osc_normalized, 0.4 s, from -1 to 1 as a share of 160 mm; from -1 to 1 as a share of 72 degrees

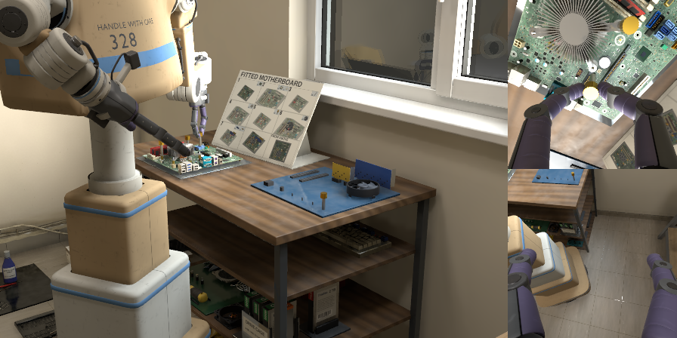R 323 -311 370, 19 74 -65, 93 -35 -12, 126, tips 0 -74 146, 0 74 147. L -123 642 108, 0 1 -100, -11 99 1, 12, tips 0 13 146, 0 -15 146. Base. Camera 921 -1224 651, -39 87 -30, 91 41 -1

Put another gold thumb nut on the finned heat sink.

[0.000, 0.000, 0.000, 0.000, 0.000, 0.000, -1.00, 0.000, 0.000, 0.000, 0.000, 0.000, 0.000, -0.011, 0.002, -0.068, -0.005, -0.004, 0.009, 0.99, 0.000, 0.000, 0.000, 0.000, 0.000, 0.000, 0.000, 0.000, 0.000]
